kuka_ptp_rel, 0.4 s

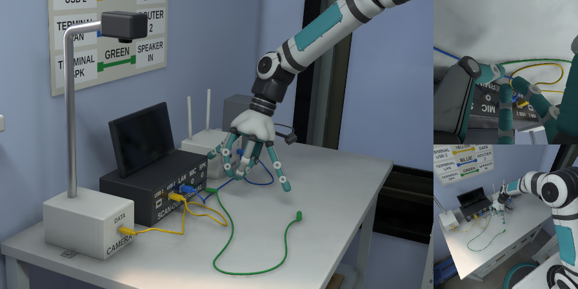R joints 4 36 96 30 44 -108, 665 45 919, 15 33 -93, 10 93 35, 15, tips 0 -15 145, 112 -36 130, 10 13 145, -9 12 145, -108 -35 133. Torso joints 669. Camera 128 1145 1376, 45 -84 -30, -87 -49 5

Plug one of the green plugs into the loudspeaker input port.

PTP_REL {A1 -5.16, A2 1.29, A3 -4.53, A4 -13.78, A5 4.18, A6 33.42}
GRIP(20.2)
SET_thumb({thumb_x 0.0, thumb_y -3.1, thumb_z 2.3})
SET_index({index_x 1.2, index_y -0.7, index_z -1.2})
SET_middle({middle_x 1.6, middle_y 2.5, middle_z 1.6})
SET_ring({ring_x -2.3, ring_y 3.5, ring_z 1.4})
SET_little({little_x -0.9, little_y 0.1, little_z -0.6})
